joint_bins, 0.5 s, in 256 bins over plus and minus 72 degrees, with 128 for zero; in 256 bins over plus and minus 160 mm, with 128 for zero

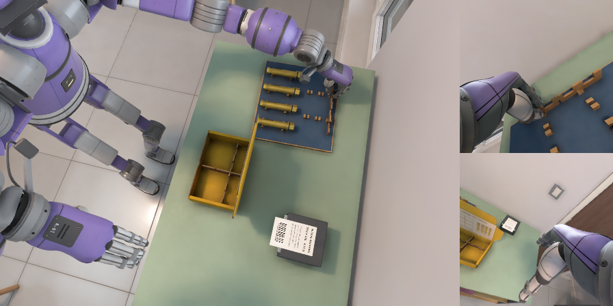R joints 103 66 -30 122 79 -109 44, 435 -284 376, 0 0 -100, 100 0 0, 96, tips 15 -12 123, 21 106 124, 4 106 125, -13 107 122. L joints 88 27 -43 34 39 -43 15, 739 358 37, 10 3 -99, -97 -20 -11, 1, tips 15 -37 125, 24 -53 126, 6 -53 126, -10 -40 66. Torso joints 419. Base. Camera 652 -227 912, -15 28 -95, 91 40 -3

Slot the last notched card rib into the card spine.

128 128 128 128 128 128 128 255 128 128 128 128 128 128 128 128 128 128 128 128 125 141 126 154 137 116 128 0 129 119 125 127 134 125 127 132 125 128 128 124 128 128 128 128
